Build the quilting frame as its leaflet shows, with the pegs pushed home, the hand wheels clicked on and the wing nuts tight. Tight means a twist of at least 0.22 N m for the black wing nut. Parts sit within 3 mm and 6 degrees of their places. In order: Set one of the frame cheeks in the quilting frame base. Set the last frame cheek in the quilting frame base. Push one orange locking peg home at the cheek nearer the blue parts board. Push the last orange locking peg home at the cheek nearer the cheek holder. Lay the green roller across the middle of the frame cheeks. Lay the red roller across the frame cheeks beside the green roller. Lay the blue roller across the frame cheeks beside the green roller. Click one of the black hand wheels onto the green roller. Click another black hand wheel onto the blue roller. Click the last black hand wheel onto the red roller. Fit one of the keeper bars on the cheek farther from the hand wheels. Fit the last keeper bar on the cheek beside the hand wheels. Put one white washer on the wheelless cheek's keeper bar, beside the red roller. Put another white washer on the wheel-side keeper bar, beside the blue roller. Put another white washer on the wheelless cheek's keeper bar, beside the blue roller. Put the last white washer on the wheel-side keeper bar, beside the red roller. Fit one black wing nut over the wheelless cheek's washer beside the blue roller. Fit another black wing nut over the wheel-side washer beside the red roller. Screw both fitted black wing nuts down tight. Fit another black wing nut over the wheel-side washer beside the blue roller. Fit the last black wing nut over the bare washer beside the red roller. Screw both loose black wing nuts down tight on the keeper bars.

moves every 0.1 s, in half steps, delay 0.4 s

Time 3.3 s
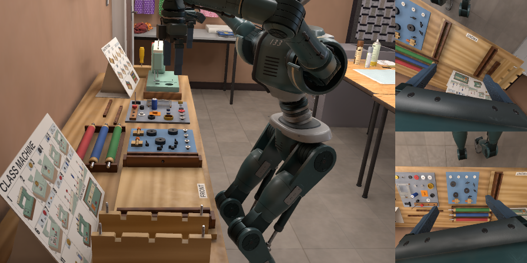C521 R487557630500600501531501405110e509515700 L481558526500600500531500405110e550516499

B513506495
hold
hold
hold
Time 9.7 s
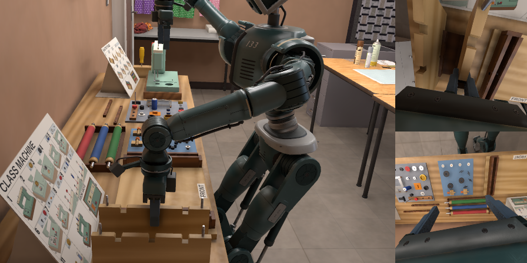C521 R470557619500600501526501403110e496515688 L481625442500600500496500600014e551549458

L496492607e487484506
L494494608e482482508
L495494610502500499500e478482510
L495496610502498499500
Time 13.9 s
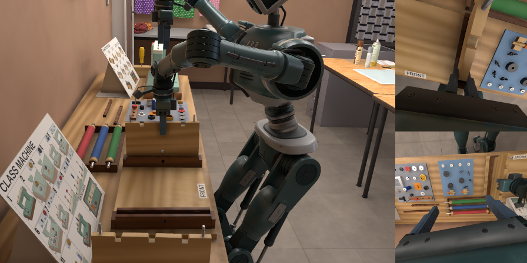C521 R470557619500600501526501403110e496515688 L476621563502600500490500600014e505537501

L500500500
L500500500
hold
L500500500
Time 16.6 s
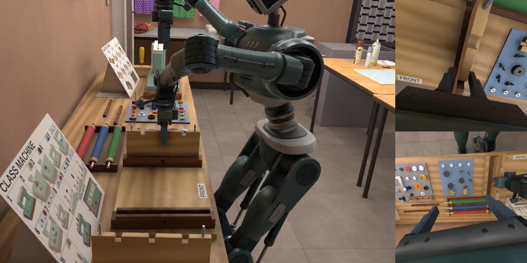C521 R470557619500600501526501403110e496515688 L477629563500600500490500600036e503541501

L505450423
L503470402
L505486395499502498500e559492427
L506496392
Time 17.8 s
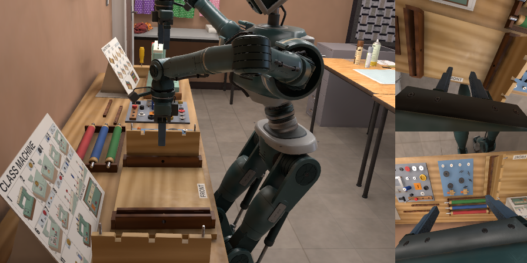C521 R470557619500600501526501403110e496515688 L479611517500600500492500600040e531535471

L505500390
L504500393
L503500391e530510489
L505500390498502501500e523508492
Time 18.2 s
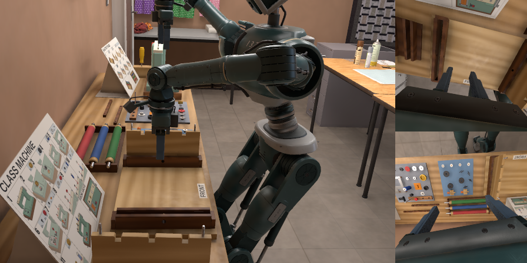C521 R470557619500600501526501403110e496515688 L479611494499600500492500600040e544538463

L505500390e519508494
L506500392e509508496
L505498390500502500500
L504500393
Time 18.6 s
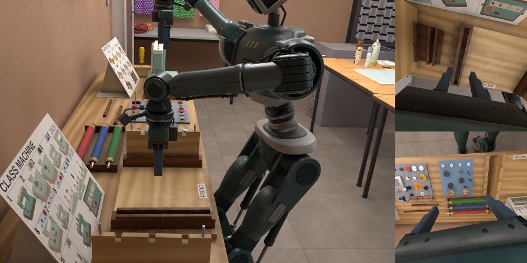C521 R470557619500600501526501403110e496514688 L480611471500600500493500600040e552541459

L504500393
L503500395
L503498400498502501500
L503498424
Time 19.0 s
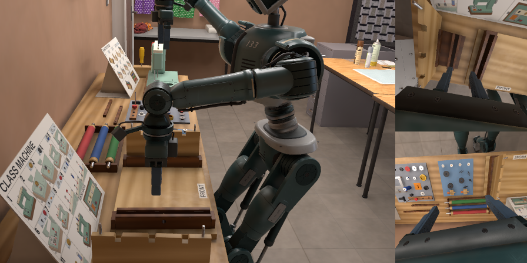C521 R470557619500600501526501403110e496515688 L481610447500600500495500600040e555543458

L504498450
L500500476
hold
hold
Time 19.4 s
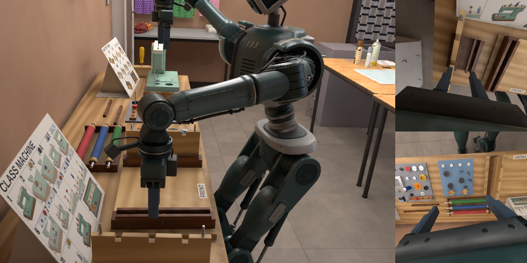C521 R470557619500600501526501403110e496515688 L482610426500600501496499600040e550546459

hold
hold
L500510500
L500524500
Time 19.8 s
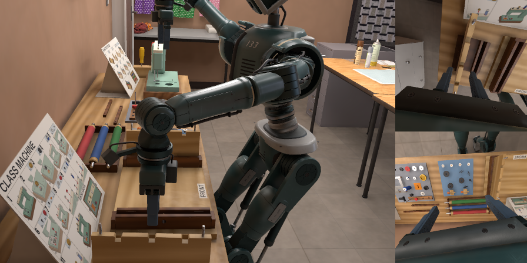C521 R470557619500600501526501403110e496515688 L482611421500600500496500600040e546547460

L498542501499500498500
L497554503
L497556503
L500550500
L500544500
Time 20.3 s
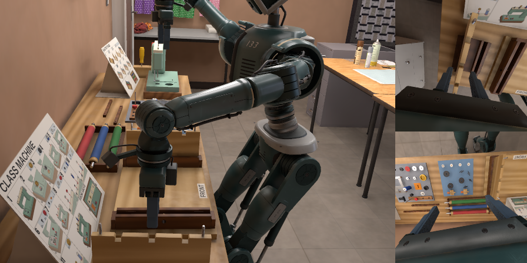C521 R470557619500600501526501403110e496515688 L482613421500600500496500600040e546548460

L500544500
L500538500
L500528500
L500514500
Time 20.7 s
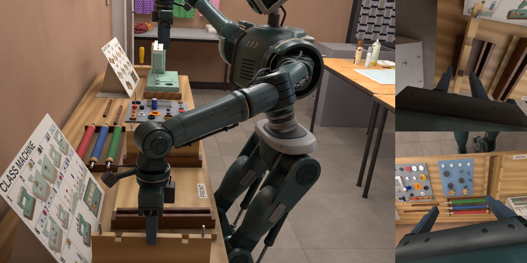C521 R470557619500600501526501403110e496515688 L482624422500600500496500600040e544552461

hold
hold
L502500499500500500460
hold
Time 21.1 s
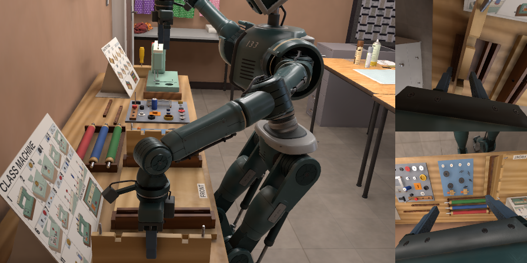C521 R470557619500600501526501403110e496515688 L482632422500600500496500600040e542556461

hold
hold
hold
hold
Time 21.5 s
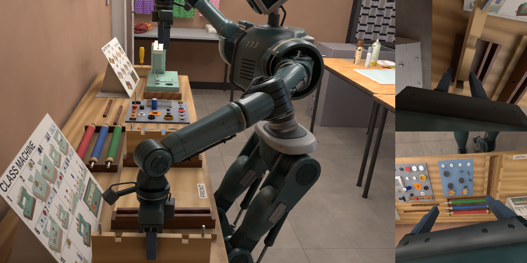C521 R470557619500600501526501403110e496515688 L482632422500600500496500600034e542556461

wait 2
L500484500
L500464500e506476499
L498436501
L497418508
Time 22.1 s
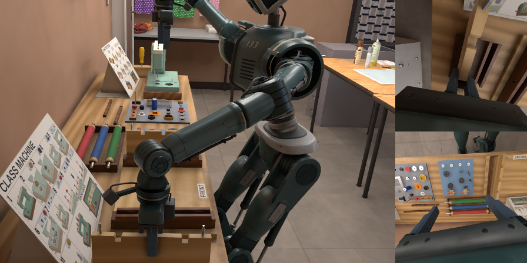C521 R470557619500600501526501403110e496515688 L482632422500600500496500600014e542556461

L499418527
L502432552500498500500
L503460580
L505482599501496497500
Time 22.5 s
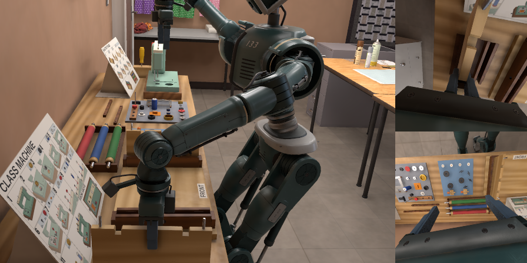C521 R470557619500600501526501403110e496514688 L482626422500600500496500600014e544552461

L506494609
L507496611501496497500
L506496609
L506494609502498499500
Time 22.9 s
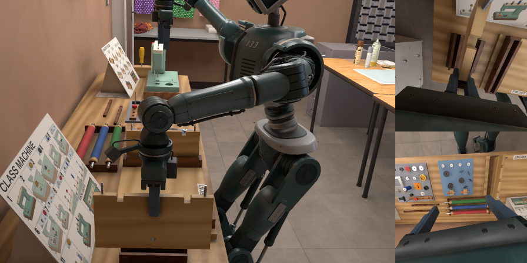C521 R470557619500600501526501403110e496514688 L482612432500600499495501600014e551545459

L503496604502498499500
L504500595501498497500
L502512563501498497500
L502522528
